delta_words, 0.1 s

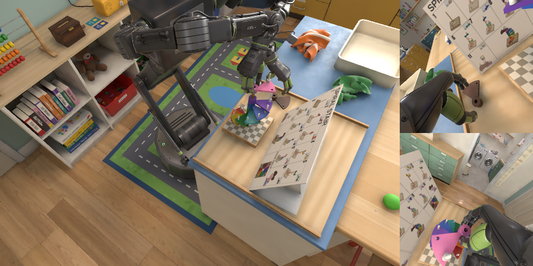R 157 693 638, 13 99 -11, -67 1 -74, 23, tips 14 27 124, 24 65 126, 5 66 125, -10 43 56, -22 42 51. L 294 870 790, 0 100 0, -83 0 56, 62, tips 15 -9 124, 23 -86 125, 6 -85 125, -10 -40 66, -21 -39 59. Base. Camera 1713, -5 84 54, 100 6 0

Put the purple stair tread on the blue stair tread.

R right 1 down 5 tipaway 0 close 15t501512497i499494499m500496499r500500500l501500501 L right 0 close 1t500500500i500500500m500500500r500500499l500500500
